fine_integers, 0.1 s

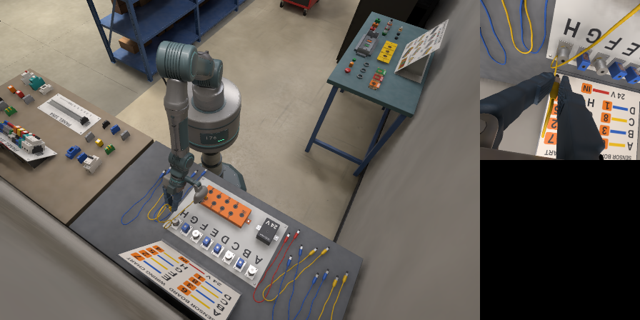R 506 -250 146, 38 -30 -88, 70 71 7, 12. Base. Camera 1019 -147 1254, -52 18 -84, 25 97 5
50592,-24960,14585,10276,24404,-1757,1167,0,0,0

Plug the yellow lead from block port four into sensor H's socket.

51729,-24748,11409,10361,24111,-1948,11,14,-17,0
